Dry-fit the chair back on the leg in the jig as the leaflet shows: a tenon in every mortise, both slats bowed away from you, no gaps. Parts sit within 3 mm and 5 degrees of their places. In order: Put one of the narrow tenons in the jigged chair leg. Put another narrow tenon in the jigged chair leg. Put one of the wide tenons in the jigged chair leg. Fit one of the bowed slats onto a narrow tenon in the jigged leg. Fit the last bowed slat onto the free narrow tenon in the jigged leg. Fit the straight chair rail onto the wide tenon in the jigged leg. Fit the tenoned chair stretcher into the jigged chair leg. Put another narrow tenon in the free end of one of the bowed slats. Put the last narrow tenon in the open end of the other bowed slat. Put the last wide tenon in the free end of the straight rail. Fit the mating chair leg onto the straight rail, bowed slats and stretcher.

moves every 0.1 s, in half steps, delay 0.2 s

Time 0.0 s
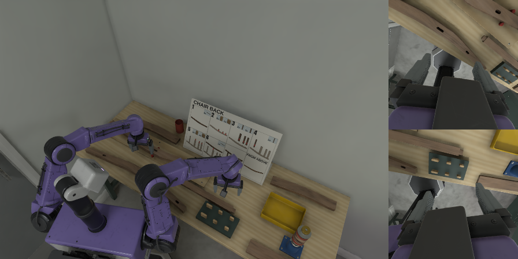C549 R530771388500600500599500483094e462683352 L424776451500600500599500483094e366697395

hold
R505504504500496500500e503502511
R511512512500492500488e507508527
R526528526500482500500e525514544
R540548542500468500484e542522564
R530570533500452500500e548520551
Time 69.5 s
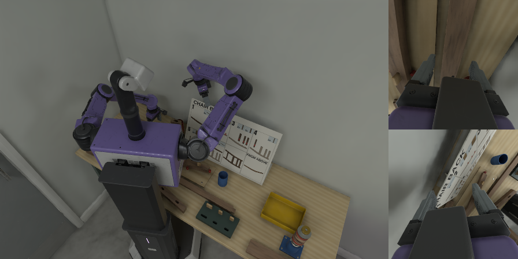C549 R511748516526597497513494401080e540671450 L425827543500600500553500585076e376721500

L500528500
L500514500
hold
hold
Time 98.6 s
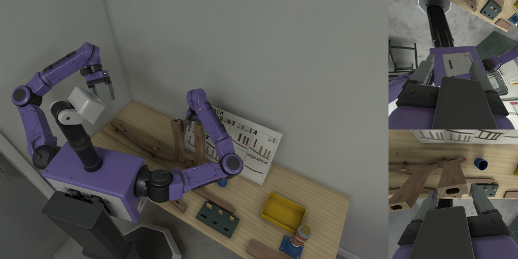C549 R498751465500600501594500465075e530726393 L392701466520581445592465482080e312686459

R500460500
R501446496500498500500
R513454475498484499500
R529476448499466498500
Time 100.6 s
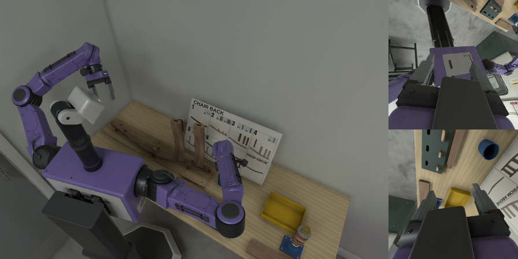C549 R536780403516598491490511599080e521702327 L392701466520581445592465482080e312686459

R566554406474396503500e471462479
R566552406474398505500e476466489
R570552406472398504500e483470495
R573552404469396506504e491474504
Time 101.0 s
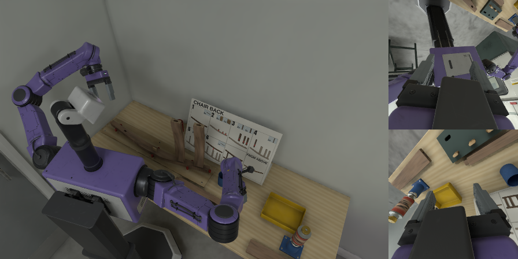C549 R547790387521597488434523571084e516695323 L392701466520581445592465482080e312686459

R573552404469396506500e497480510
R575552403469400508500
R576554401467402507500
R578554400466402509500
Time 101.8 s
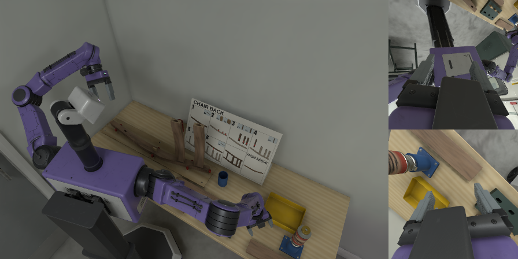C549 R573809353530594482413520456088e518693328 L392701466520581445592465482080e312686459

R571570412474432509500
R558570429481444509500
R537558458488466505500
R518540482
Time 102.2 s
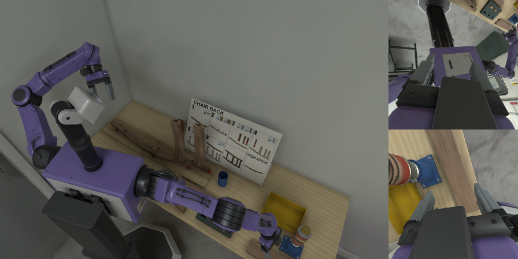C549 R586821336532593481441504419088e525702333 L392701466520581445592465482080e312686459

R503522497498496499500
hold
hold
R500500500
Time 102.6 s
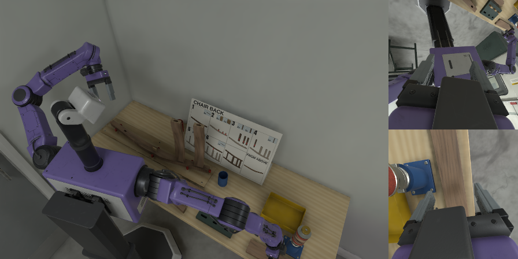C549 R590828333533593482450500413088e527706335 L392701466520581445592465482080e312686459

hold
hold
R501508502500500500493
R503518505
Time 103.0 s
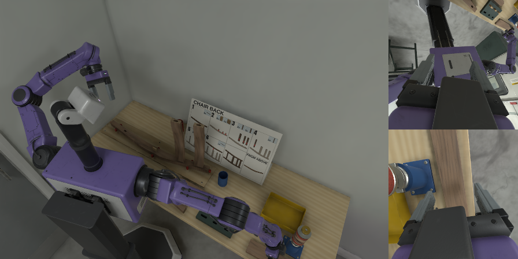C549 R589828333533593481450500413088e527706335 L392701466520581445592465482080e312686459

R503534503
R503546503
R502548501
R500544500
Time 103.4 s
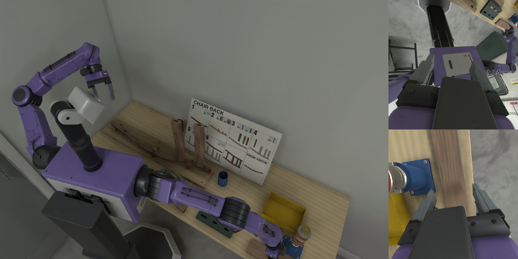C549 R590832333533593481450500413081e528710338 L392701466520581445592465482080e312686459

R500540500
R499538502
R500538500
R500536500
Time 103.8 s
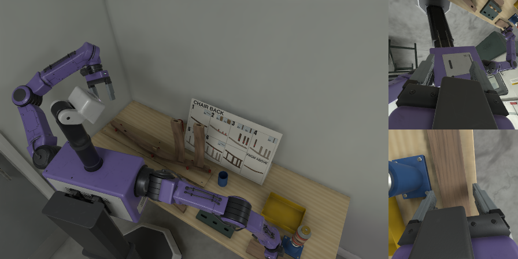C549 R590839333533593481450500413081e530715341 L392701466520581445592465482080e312686459

R500526500
hold
hold
hold
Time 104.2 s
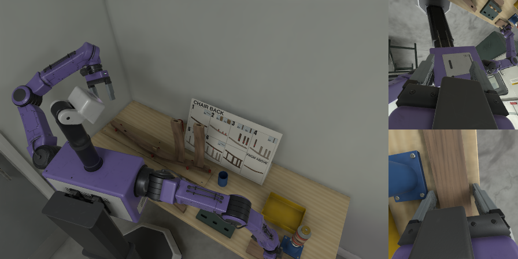C549 R590845333533593481450500413081e532721345 L392701466520581445592465482080e312686459

R500500500500500500460
R500500500500500500460
R500500500500500500460
R500500500500500500490
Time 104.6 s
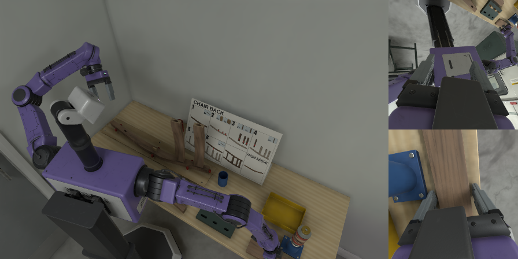C549 R590845333533593481450500413065e532721345 L392701466520581445592465482080e312686459

R500500500500500500490
R500500500500500500490
hold
hold
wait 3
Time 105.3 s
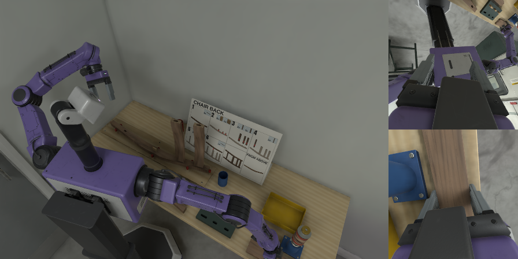C549 R590845333533593481450500413066e532721345 L392701466520581445592465482080e312686459

hold
R500502500
hold
hold
hold
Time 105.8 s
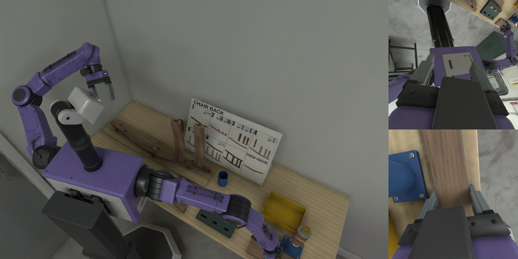C549 R590845333533593481450500413066e532721345 L392701466520581445592465482080e312686459

R500494500 L506502500500502500500
R499482502 L513506499501504498500
R499460502 L525512499501506496500
R498440501500500500500 L536520498502510494505
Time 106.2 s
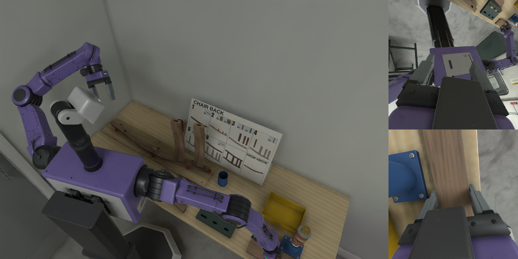C549 R590845333532593481450500413065e531720344 L393701466520581445592465481080e313686460

R484422506501510504500e480434459 L549528495500516492500
R468412518503520511500e476426460 L562536495501520488500
R438414535503538519500e473428463 L574540494502526486500
R411424552503554526500e473436470 L583544494503528482500
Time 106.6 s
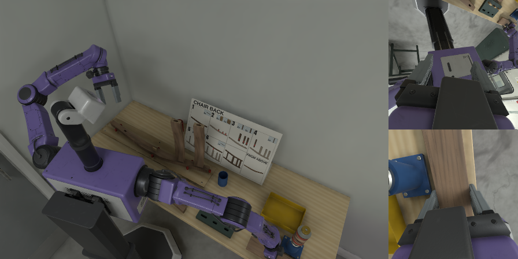C549 R588835334530593481448500415065e529713339 L400704466519580444589462475085e317687462

R391432563500568531500 L585544493501532482500
R383438567497576534500 L585542493502532480503e575530529
R381440568490582535500 L588538492502534480500e582532525
R381444566486584535500 L588536492502534478504e587536523
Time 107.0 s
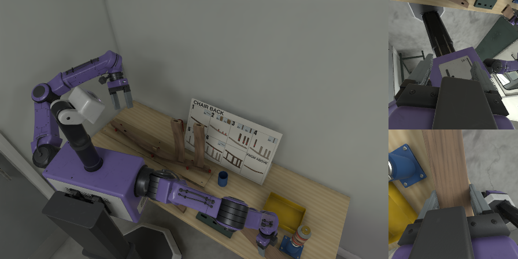C549 R571821344505597475420488441065e524700333 L416712464516579441578453458086e331692469

R384446565478584535500 L590534492502536478500e591532515
R386450563471582536500 L591534493502534478500e593534510
R388450564465580536500 L592532491500534477500
R388452566459580534500 L592530491500532477500
